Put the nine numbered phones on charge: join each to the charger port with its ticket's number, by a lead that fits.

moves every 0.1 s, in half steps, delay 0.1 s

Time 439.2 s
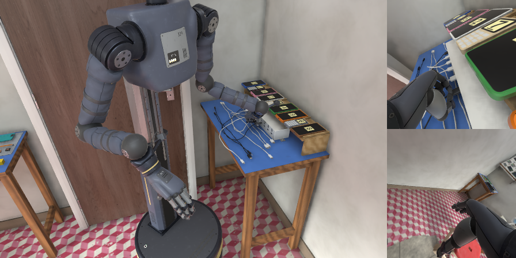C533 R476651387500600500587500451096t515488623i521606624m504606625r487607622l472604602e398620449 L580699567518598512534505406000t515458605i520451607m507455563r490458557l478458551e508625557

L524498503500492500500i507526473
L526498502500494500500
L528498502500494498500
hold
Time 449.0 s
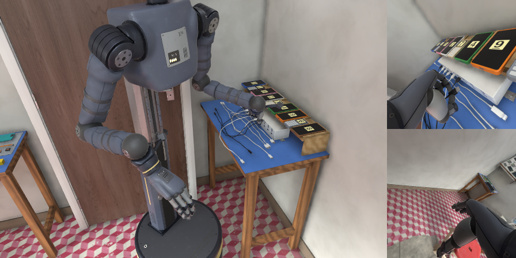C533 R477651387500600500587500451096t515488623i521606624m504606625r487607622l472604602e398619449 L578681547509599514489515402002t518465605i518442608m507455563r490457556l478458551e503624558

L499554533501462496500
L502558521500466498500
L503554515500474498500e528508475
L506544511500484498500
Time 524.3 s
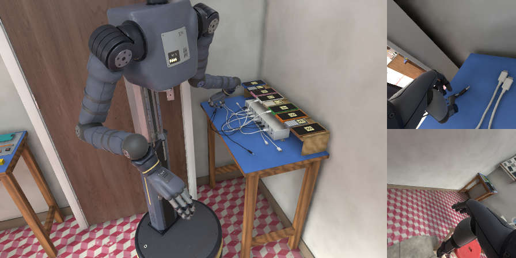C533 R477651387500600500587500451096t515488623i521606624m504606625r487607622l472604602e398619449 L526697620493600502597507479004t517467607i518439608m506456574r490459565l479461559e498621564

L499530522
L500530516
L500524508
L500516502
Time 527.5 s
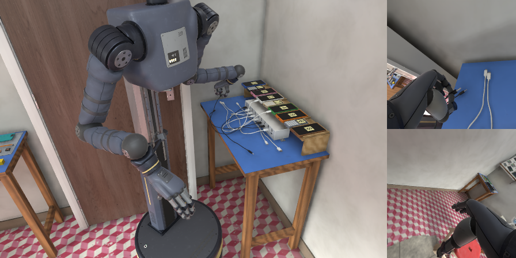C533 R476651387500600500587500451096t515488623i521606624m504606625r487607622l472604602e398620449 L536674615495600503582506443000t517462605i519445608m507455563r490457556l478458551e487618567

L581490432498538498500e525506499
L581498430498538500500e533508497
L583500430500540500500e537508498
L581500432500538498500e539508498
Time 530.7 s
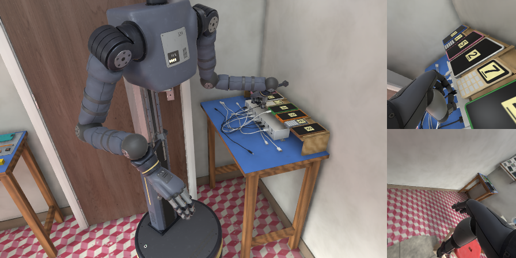C533 R476651387500600500587500451096t515488623i521606624m504606625r487607622l472604602e398620449 L587678581502600504531503405000t516462605i519445608m507455563r490457556l478458551e514623562

hold
hold
hold
hold
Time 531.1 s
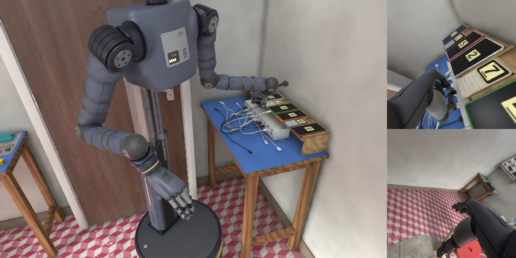C533 R476651387500600500587500451096t515488623i521606624m504606625r487607622l472604602e398620449 L587678580502600504531503405000t516462605i519445608m507455563r490457556l478458551e514623562

hold
L510500502500494498500t504487492i503514490
L514500503500490498500t505483490i504517488
L518498502500486500500i504517487
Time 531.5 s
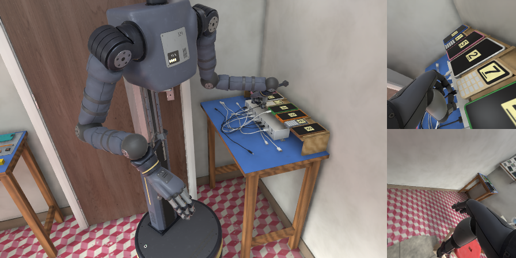C533 R476651387500600500587500451096t515488623i521606624m504606625r487607622l472604602e398620449 L588678581503600504533503406000t516462605i519445608m507455563r490457556l478458551e514623561

L516498503500486502500
L516498503500490500500
hold
hold
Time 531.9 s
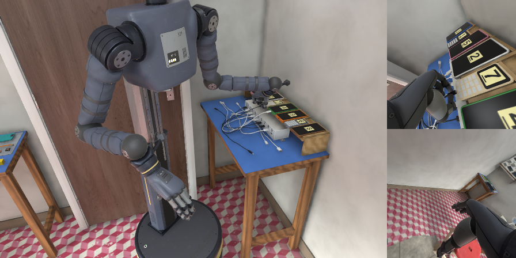C533 R476651387500600500587500451096t515488623i521606624m504606625r487607622l472604602e398620449 L588678581502600504541503409000t516462605i519445608m507455563r490457556l478458551e518624559

hold
L515498505500502498500t507480487i505520484
L519498506t507479486
L523498505500496500500t507478486i505522483e521494505
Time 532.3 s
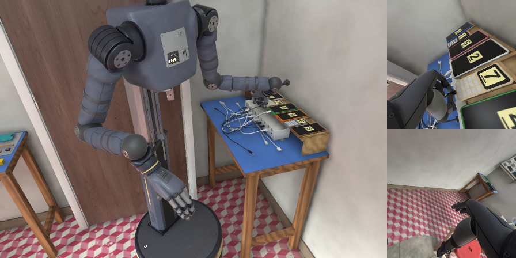C533 R476651387500600500587500451096t515488623i521606624m504606625r487607622l472604602e398620449 L589678581502600504540503409000t515461605i519445608m507455563r490457556l478458551e518623559

L525498506500490500500
hold
Lt507479485
hold
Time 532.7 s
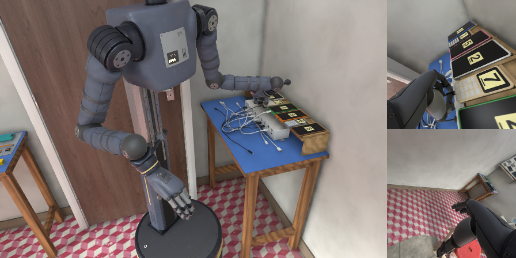C533 R476651387500600500587500451096t515488623i521606624m504606625r487607622l472604602e398620449 L590678581501600505545504411000t512460605i519445608m507455563r490457556l478458551e521623559

hold
L510500500t507484490i503517488
L502500498t503495497i501507497
L502500498t501501500i500499500
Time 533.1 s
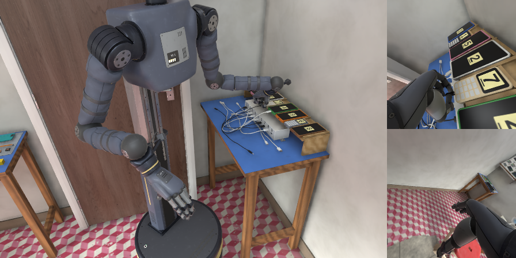C533 R476651387500600500587500451096t515488623i521606624m504606625r487607622l472604602e398620449 L590678581502600505545503411000t511460605i519445608m507455563r490457556l478458551e521623559

L500500498500502500500t500502500i499498500
L487500495503506497500t501503500i500497499
L473502492504512491500t500504500i500497499
L473504494505518487500
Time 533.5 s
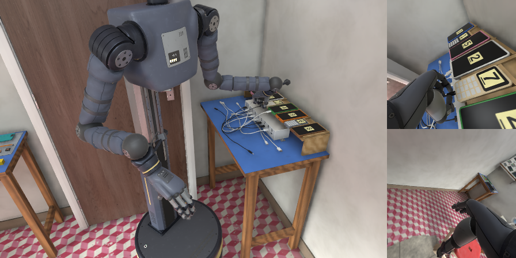C533 R477651387500600500587500451096t515488623i521606624m504606625r487607622l472604602e398620449 L588678580505600506541503409001t512464605i519441608m507455563r490457556l478458551e515624560

L482502496507522485500t500501500
L488502497507522485500t502501500i500499500m500501503r500501502l500501501
L492502498507522485500t504501501m500501506r500503503l500501503
L496502499504514491500t504501501r500502506l500501503
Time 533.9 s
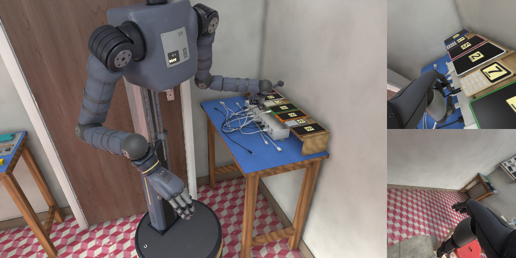C533 R476651387500600500587500451096t515488623i521606624m504606625r487607622l472604602e398620449 L585678580517598509526505404003t513466605i519440608m507456566r490459558l478459552e504623563

Lt503501501i499500500m500500506l501501506
Lt502501501m500500505r500500503
Lm499501505r500500502l501501504
Lt501496500i500504500r500500504l500501502
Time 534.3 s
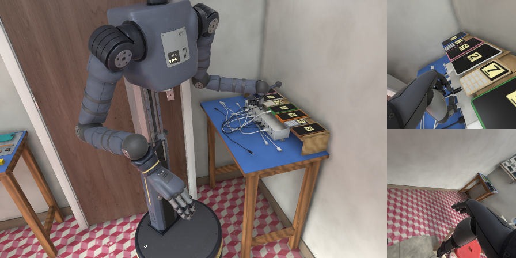C533 R476651387500600500587500451096t515488623i521606624m504606625r487607622l472604602e398620449 L585678580519598510524505403004t516467606i518439608m507456572r490460563l479460558e503623563

Lt501495500i501505500
Li501505500
Li500505500
Li500505500
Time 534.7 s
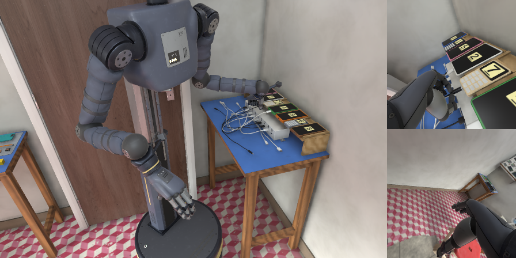C533 R476651387500600500587500451096t515488623i521606624m504606625r487607622l472604602e398620449 L585678580519598510524505403000t518462606i519445608m506457574r490460566l478461559e503623563

Lt500499500i501505499
Lt500497500i501505499
Lt500496500i501505499
Lt500495500i501505498
Lt500495499
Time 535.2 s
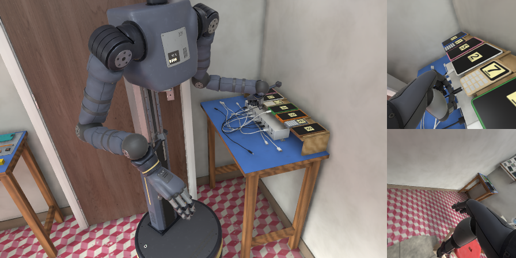C533 R476651387500600500587500451096t515488623i521606624m504606625r487607622l472604602e398620449 L585678580519598510524505403000t518461608i519447609m506457574r490460566l478461559e503623563

Lt501490494i502510493m500500499r500500498l501500499
Lt502484488i503516487m501500497r500500497l501500497
Lt503482486i504518485r500500497
Lt503482487m500500497r500500497l501500497
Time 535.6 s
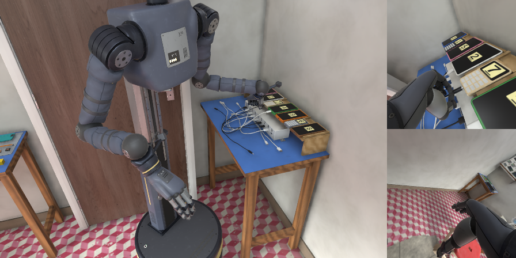C533 R477651387500600500587500451096t515488623i521606624m504606625r487607622l472604602e398620449 L585678580519598510524505403000t518458606i519450607m506457572r490460564l479461557e503623563

Lt503482486i504518486m500500497r500500497
L502500500t503481486m500500497r500500497l501499498
Lt503480485i504519485m500500497r500500497l500500498
L506498501500496500500m500500497l500500498
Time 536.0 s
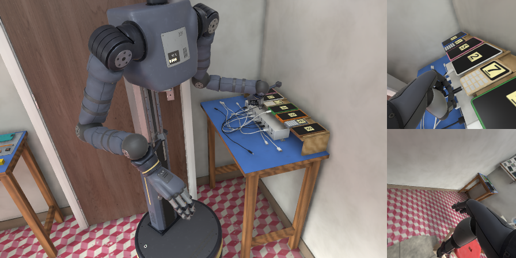C533 R476651387500600500587500451096t515488623i521606624m504606625r487607622l472604602e398620449 L585678580519598510524505403000t518458606i520449607m507457568r490460561l480461555e503623563

L508498502500494500500t504477482i505522482m500500497r500499497l500500498
L510500500500492500500t505475479i506524479m500500497l500499498
L514500501502492500500t506473476i507526476
L516500502500494498500t506472475i507526475m500499498r500499499l500499499
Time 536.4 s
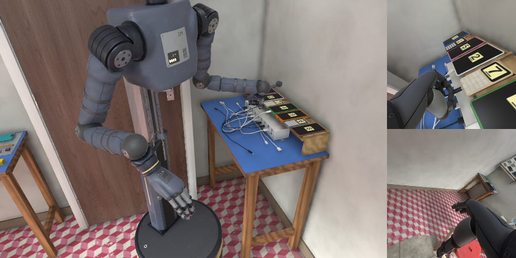C533 R476651387500600500587500451096t515488623i521606624m504606625r487607622l472604602e398620449 L585678580518598510528505404000t517458606i519450607m507457565r490459558l479460552e504623562

L518498502500494498500l500499499
L522498503500494500500m500499499r499499499
L524498503500494500500i507527474m500499499r499499499l500499500
L526500504500494498500l500499500
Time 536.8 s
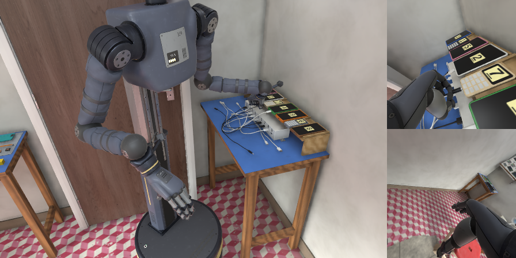C533 R476651387500600500587500451096t515488623i521606624m504606625r487607622l472604602e398620449 L585678580517598512533505406000t516456605i519449607m507456563r490458557l478459551e507624560

L528498504500494498500r500499499
L528498504
hold
hold
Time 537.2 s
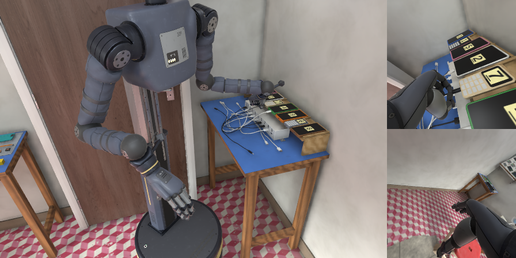C533 R476651387500600500587500451096t515488623i521606624m504606625r487607622l472604602e398620449 L587678580517598513537505407000t515455605i519448607m507455562r490457556l478458551e509624559

hold
L506498501t507477479i506525477m500500501r500500501
L495500497t504490491i503513490m500501505r500501504l500501501
L490502498500502502500t502507499i499495498m500501509r500502508l500501505e488496510
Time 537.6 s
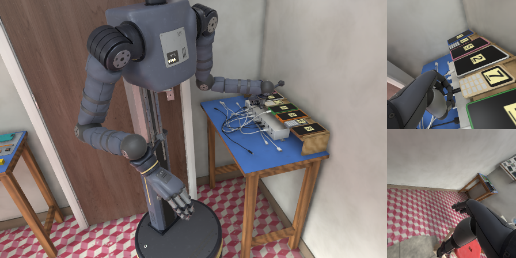C533 R476651387500600500587500451096t515488623i521606624m504606625r487607622l472604602e398620449 L586678580518597513537505407000t516456605i519449607m507455563r490457556l478458551e507624559

L490500498500504502500t502513502i498488501m500501509r500501506l501502505
L488494497500508500500t502514503i498486501m500500504
L484488497500510500500t500509502i498488502m499500502r500500502l500500502
L484474497500510502500t500502500i499496500m499500502r500500502l500500502
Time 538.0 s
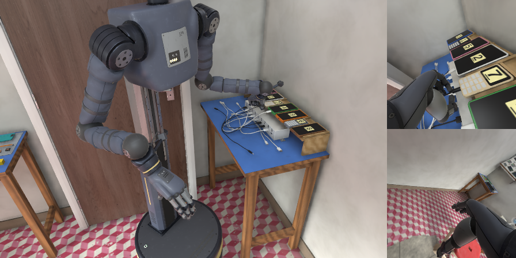C533 R476651387500600500587500451096t515488623i521606624m504606625r487607622l472604602e398619449 L585678579518598512533505406008t518469607i518437607m507456572r490459563l479460556e504623561

L487464493500510502500i500501500m500500502
L495466478502520502500r500501501l500500502
L501476459503532503500i500503500m500500501r500501501
L502486445503536505500
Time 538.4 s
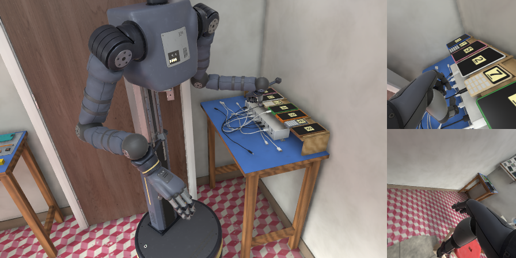C533 R477651387500600500587500451096t515488623i521606624m504606625r487607622l472604602e398619449 L583671576518598510521506402008t518469606i518436608m506456574r490460565l478460558e500622564

L503494439503538505500i500501500l501501501e495494513
L506498438503538505500e499494514
L508500438503538505500e501494513
L508500438501538504500e504496509
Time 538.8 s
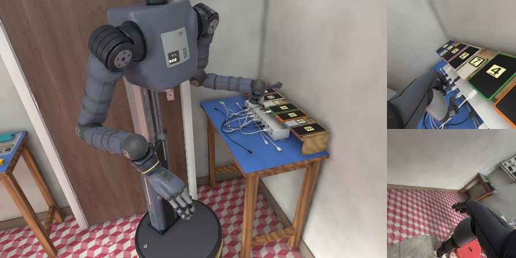C533 R476651387500600500587500451096t515488623i521606624m504606625r487607622l472604602e398620449 L583670565517598508497509400008t518469606i518437608m506457574r490460566l479461560e499621566

L506500438501538504500e506496510
L506500436503538505500e508496510
L506500438503538505500e512496509
L506500436501538504500e515498507
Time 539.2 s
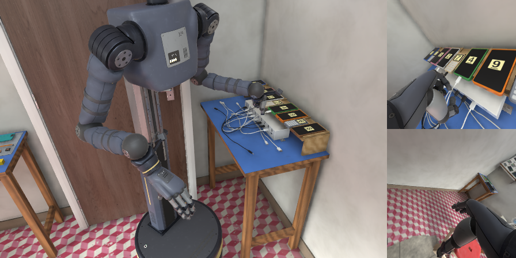C533 R476651387500600500587500451096t515488623i521606624m504606625r487607622l472604602e398619449 L585670550515599506466511407008t518469606i518437608m506457574r490460566l479461560e502620569

L506500438501538504500
L508502438503538505500
L508506438503538503500
L506512438503538503500
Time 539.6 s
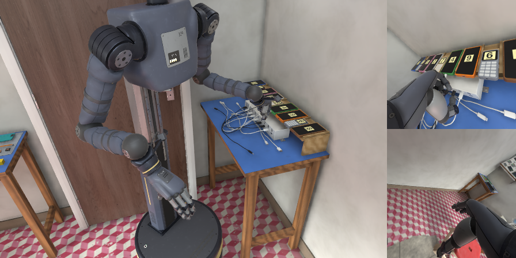C533 R477651387500600500587500451096t515488623i521606624m504606625r487607622l472604602e398620449 L586670538513599504444511418008t518469606i518437608m506457574r490460566l479461560e504620569

L505520442501538504500
L505530448501538504500e525496506
L504540454501538504500e527494508
L503550466503538505500
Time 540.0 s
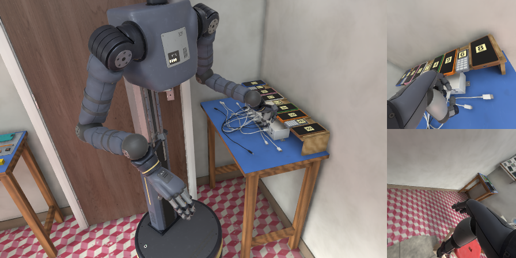C533 R476651387500600500587500451096t515488623i521606624m504606625r487607622l472604602e398620449 L587675524511599502421511440008t518469606i518437608m506457574r490460566l479461560e510619570

L505556477503538505500
L506560483503538505500
L509560488501536504500
L516554493501530504500
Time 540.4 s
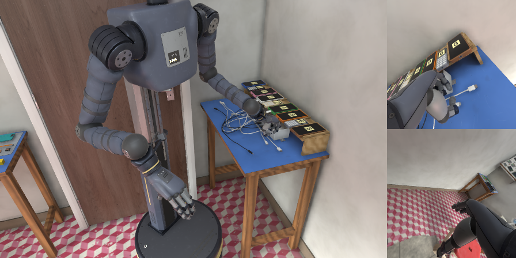C533 R476651387500600500587500451096t515488623i521606624m504606625r487607622l472604602e398619449 L588686519509600502408509462008t518469606i518437608m506457574r490460566l479461560e514618571

L523544499502522502500
L524530501500512502500
L520516504
L514506503
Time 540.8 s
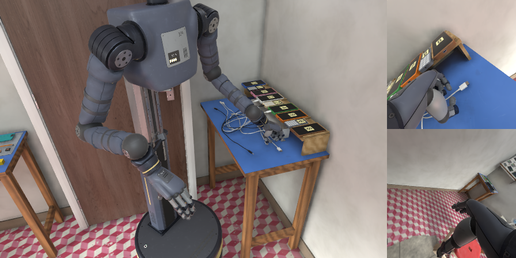C533 R477651387500600500587500451096t515488623i521606624m504606625r487607622l472604602e398619449 L592696519507600502403507478008t518469606i518437608m506457574r490460566l479461560e519618571

L506502501
L502502500
hold
hold
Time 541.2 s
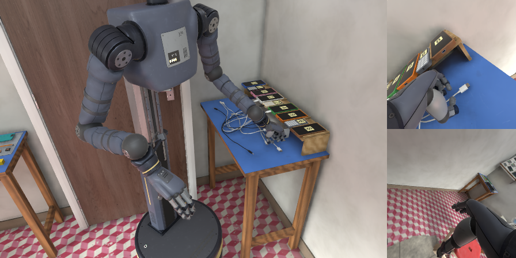C533 R476651387500600500587500451096t515488623i521606624m504606625r487607622l472604602e398619449 L594697519507600502403507478008t518469606i518437608m506457574r490460566l479461560e520618571

hold
L509510488500502500500
L519520478e520508476
L521528478500502498500
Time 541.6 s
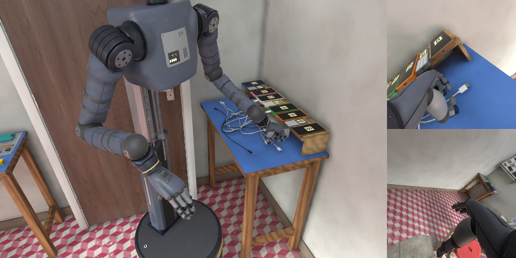C533 R476651387500600500587500451096t515488623i521606624m504606625r487607622l472604602e398619449 L595697518506600502403507478008t518469606i518437608m506457574r490460566l479461560e520618570

L516530485500502498500
L508526492500502500500
L503518497
hold
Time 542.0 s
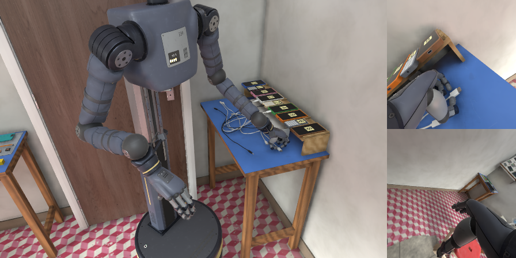C533 R477651387500600500587500451096t515488623i521606624m504606625r487607622l472604602e398619449 L598704514507600502402507480008t518469606i518437608m506457574r490460566l479461560e523621564

hold
L500504500
Lt500501501
hold
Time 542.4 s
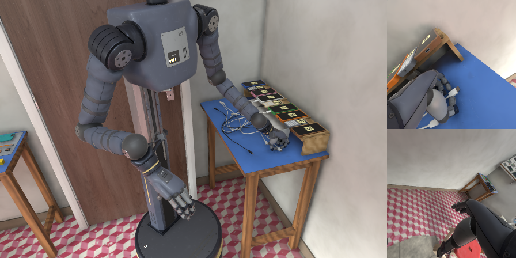C533 R476651387500600500587500451096t515488623i521606624m504606625r487607622l472604602e398619449 L598704514507600501402507480007t517468605i518437608m506457574r490460566l479461560e523621563

hold
Lt501496501i501505500
hold
Li500505500
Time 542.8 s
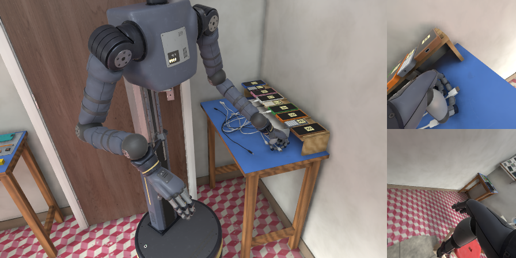C533 R476651387500600500587500451096t515488623i521606624m504606625r487607622l472604602e398619449 L598704514507600501402507480003t517466606i518439608m506457574r490460566l479461560e523621563

Lt500501500i500501499
Lt501498498i501504497m500500498r500500498l500500498
Lt501495497i501506496m500500497r500500497
L500502502t501494498i501507497m500500497r500500497l501500497
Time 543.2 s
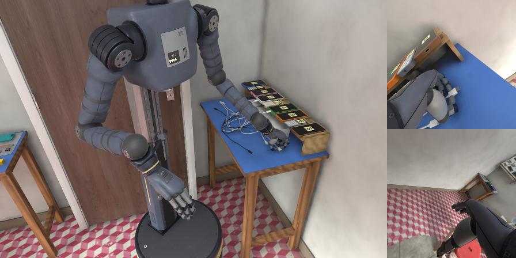C533 R476651387500600500587500451096t515488623i521606624m504606625r487607622l472604602e398619449 L598704514507600501402507480003t518466605i519440607m506457573r490460565l479461559e523621563

Lt501493498m500500497r500500497
Li501507497m500500497r500500497l501499497
Lm500500497r500500497
Lm500500497r500500497l500500498
